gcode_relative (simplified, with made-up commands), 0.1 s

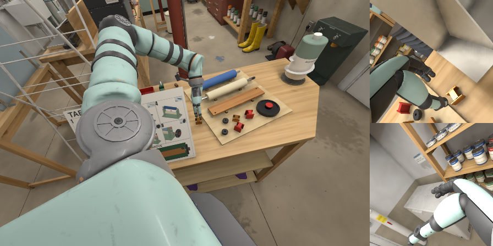R 455 -397 638, 97 -15 -18, -18 -97 -18, 81, tips 13 -10 103, 18 89 104, 3 90 105. L 364 420 91, 3 -2 -100, 53 85 0, 45, tips 13 -10 105, 18 -68 106, 3 -68 105. Base. Head 54 49. Camera 109 66 589, 28 54 -80, 81 -58 -11

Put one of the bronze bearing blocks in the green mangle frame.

T2 G91 G1 X0.2 Y-0.5 Z-2.8 A0.0 B0.0 C0.0 S45.3
